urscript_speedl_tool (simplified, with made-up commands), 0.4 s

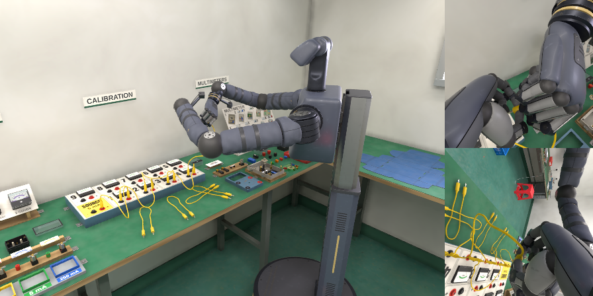R -101 478 1454, -65 73 -19, 35 6 -94, 1, tips 18 34 106, 19 56 109, 6 44 65, -10 41 58, -21 41 52. L -105 490 1456, 51 82 25, 44 0 -90, 1, tips 18 -35 106, 18 -57 107, 7 -45 63, -10 -43 56, -22 -41 51. Base. Camera 776, 0 37 93, 100 0 0

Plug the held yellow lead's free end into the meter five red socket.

right: speedl(in_tool([0.000, 0.000, 0.000, 0.00, 0.00, 0.00]), a=5)
right: rq_move(255)
right: set_thumb([0.000, 0.000, 0.000])
right: set_index([0.000, 0.000, 0.000])
right: set_middle([0.000, 0.003, -0.001])
right: set_ring([0.000, 0.000, 0.000])
right: set_little([-0.001, 0.002, -0.002])
left: speedl(in_tool([0.000, 0.000, 0.000, 0.00, 0.00, 0.00]), a=5)
left: rq_move(224)
left: set_thumb([0.000, 0.026, 0.003])
left: set_index([-0.004, -0.025, 0.001])
left: set_middle([0.000, 0.003, 0.013])
left: set_ring([0.000, 0.006, 0.011])
left: set_little([-0.002, -0.002, 0.006])
set_base([0.000, 0.000, 0.000])
